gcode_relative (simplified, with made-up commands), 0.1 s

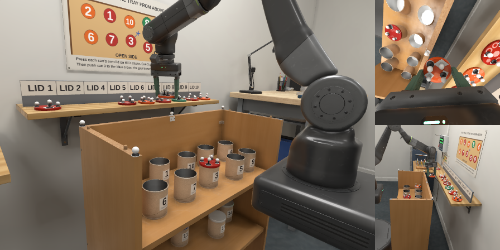R 627 -1 314, 8 -15 -99, 89 46 1, 70. Base. Camera -37 589 390, 66 -72 -22, -73 -68 4

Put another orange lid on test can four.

G91 G1 X-13.5 Y-18.1 Z-5.1 A0.0 B0.0 C0.0 S66.0
